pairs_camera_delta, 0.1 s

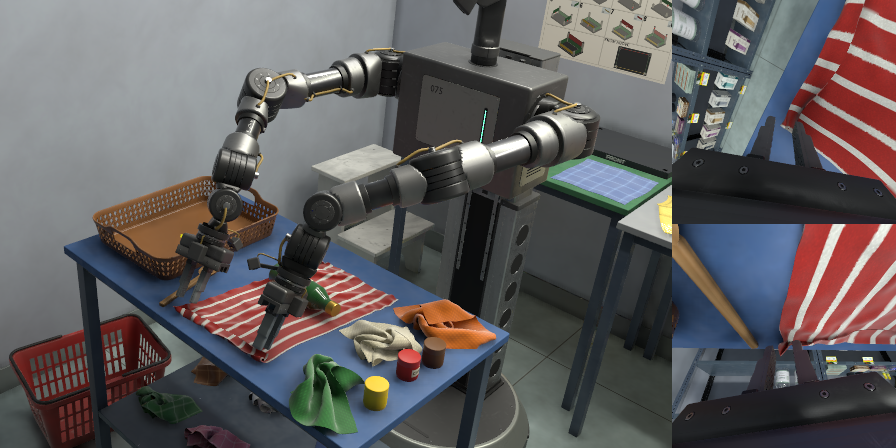R -316 151 1621, -38 93 0, 87 36 -34, 24. L -143 233 1486, -42 91 4, 34 11 93, 26. Base. Camera 947, 7 -88 -47

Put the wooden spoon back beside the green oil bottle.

R: position x=+4 y=-20 z=-5 rotation rx=+0.0 ry=+0.1 rz=+0.1 | L: position x=+5 y=-20 z=-6 | base forward=+0 left=+0 turn_left=+0.0
